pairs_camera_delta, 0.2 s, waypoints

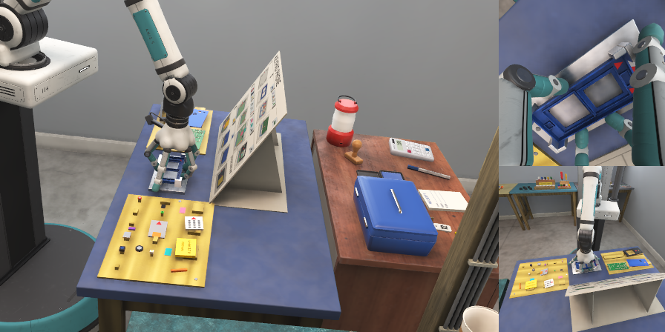R -213 12 1447, -15 83 53, 99 13 8, 62, tips 0 -39 141, 99 -32 141, 23 32 141, -23 31 140, -98 -32 141. Base. Camera 786, 12 -85 -51

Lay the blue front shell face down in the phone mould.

position x=+0 y=-2 z=+0 grip=-15 thumb thumb_x=+0 thumb_y=+3 thumb_z=-1 index index_x=+2 index_y=-1 index_z=-2 middle middle_x=+0 middle_y=-2 middle_z=-1 ring ring_x=+1 ring_y=-2 ring_z=-1 little little_x=-2 little_y=-1 little_z=-2 | base forward=+0 left=+0 turn_left=+0.0
